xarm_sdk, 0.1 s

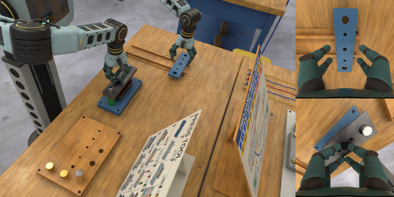R 404 -8 114, -1 0 -100, -64 -77 0, 14, tips 19 -15 131, 19 14 131, -19 7 129, -19 -7 129. L 587 314 63, 0 0 -100, 100 1 0, 66, tips 19 41 131, 19 -41 131, -19 -41 131, -19 41 131. Camera 791 -629 803, -24 62 -74, 90 43 7
right.set_servo_cartesian([403.9, -7.8, 113.6, 179.8, 0.2, -40.0])
right.set_gripper_position(104)
right.move_thumb(18.7, -15.4, 131.0)
right.move_index(18.6, 14.5, 131.0)
right.move_middle(-18.6, 7.3, 128.9)
right.move_ring(-18.6, -7.4, 128.9)
left.set_servo_cartesian([586.9, 313.9, 62.8, 179.9, -0.1, 90.4])
left.set_gripper_position(502)
left.move_thumb(18.8, 41.4, 131.4)
left.move_index(18.6, -40.9, 130.9)
left.move_middle(-18.6, -40.9, 130.9)
left.move_ring(-18.6, 40.9, 130.9)

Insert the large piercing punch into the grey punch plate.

right.set_servo_cartesian([404.0, -7.7, 113.7, 179.8, 0.2, -40.0])
right.set_gripper_position(176)
right.move_thumb(18.7, -21.0, 130.9)
right.move_index(18.6, 20.0, 130.9)
right.move_middle(-18.6, 14.8, 129.3)
right.move_ring(-18.6, -14.9, 129.4)
left.set_servo_cartesian([587.0, 313.8, 62.8, 180.0, 0.0, 90.4])
left.set_gripper_position(505)
left.move_index(18.6, -41.8, 130.9)
left.move_middle(-18.6, -41.8, 130.9)
left.move_ring(-18.6, 40.8, 130.9)
